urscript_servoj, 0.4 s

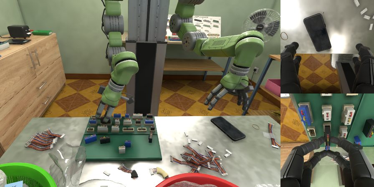R joints -11 0 22 87 95 147 123, 471 -223 61, 0 -41 -91, 100 0 0, 8, tips 19 -11 145, 18 13 146, -18 4 145, -18 -6 145. L joints 15 -22 78 51 128 137 -157, 467 302 117, 0 0 -100, 0 -100 0, 126, tips 18 74 147, 18 -74 147, -18 -74 147, -18 74 147. Torso joints 697. Base. Camera 998 -104 490, -85 6 -51, 5 100 4
servoj([-0.1954, 0.0020, 0.3866, 1.5229, 1.6570, 2.5641, 2.1409]) # right
rq_move(239) # right
set_thumb([0.019, -0.011, 0.145]) # right
set_index([0.018, 0.013, 0.146]) # right
set_middle([-0.018, 0.004, 0.145]) # right
set_ring([-0.018, -0.006, 0.145]) # right
servoj([0.2633, -0.3798, 1.3579, 0.8936, 2.2401, 2.3876, -2.7353]) # left
rq_move(0) # left
set_thumb([0.018, 0.074, 0.147]) # left
set_index([0.018, -0.074, 0.147]) # left
set_middle([-0.018, -0.074, 0.147]) # left
set_ring([-0.018, 0.074, 0.147]) # left
set_torso([0.697])
set_base([0.000, 0.000, 0.0000])

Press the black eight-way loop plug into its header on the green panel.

servoj([-0.2008, 0.0087, 0.3335, 1.5383, 1.7105, 2.4833, 2.2197]) # right
rq_move(255) # right
set_thumb([0.019, 0.015, 0.130]) # right
set_index([0.018, -0.025, 0.122]) # right
set_middle([-0.018, -0.032, 0.119]) # right
set_ring([-0.018, 0.030, 0.119]) # right
servoj([0.2627, -0.3786, 1.3573, 0.8928, 2.2399, 2.3875, -2.7348]) # left
set_base([0.000, 0.000, 0.0001])
